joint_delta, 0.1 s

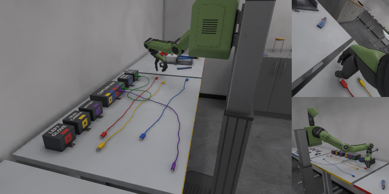R joints 41 32 47 -113 128, 473 -508 56, 9 6 -99, -90 -42 -11, 29, tips 15 25 125, 23 68 125, 6 69 125, -10 40 66. Torso joints 782. Base. Camera -80 935 517, 39 -82 -41, -91 -42 -1

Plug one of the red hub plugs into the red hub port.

R559486400501573499t500500500i500500500m500500500r500500500 B500500500
